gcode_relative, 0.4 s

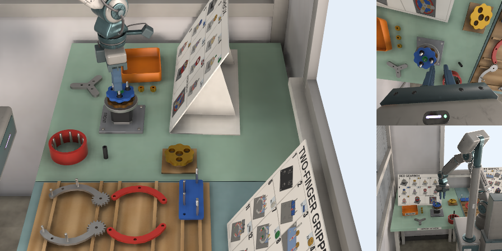R 431 282 156, 1 0 -100, 26 -97 0, 22. Base. Camera 631 -1023 1104, -1 77 -64, 100 1 0

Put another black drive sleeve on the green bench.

G91 G1 X14.6 Y48.8 Z-16.6 A0.1 B-0.1 C4.2 S21.6
